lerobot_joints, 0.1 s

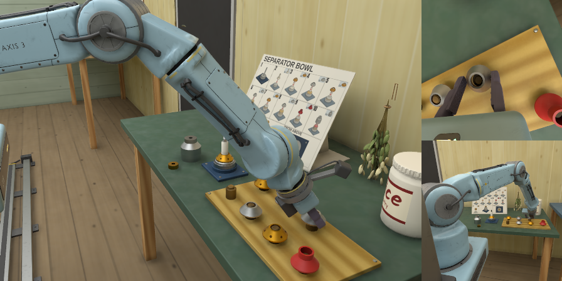R joints 30 73 2 64 32 13 128, 736 -345 35, 56 -15 -82, -25 -97 1, 46. Torso joints 482. Base. Camera 287 -787 449, 40 83 -38, 90 -43 0
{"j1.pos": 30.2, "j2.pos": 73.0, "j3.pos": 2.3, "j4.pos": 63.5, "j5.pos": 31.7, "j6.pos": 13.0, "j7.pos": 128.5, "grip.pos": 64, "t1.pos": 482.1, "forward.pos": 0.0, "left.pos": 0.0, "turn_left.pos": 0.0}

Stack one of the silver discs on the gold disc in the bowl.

{"j1.pos": 29.2, "j2.pos": 68.6, "j3.pos": 2.3, "j4.pos": 68.2, "j5.pos": 32.3, "j6.pos": 12.6, "j7.pos": 128.5, "grip.pos": 51, "t1.pos": 482.2, "forward.pos": 0.0, "left.pos": 0.2, "turn_left.pos": 0.0}
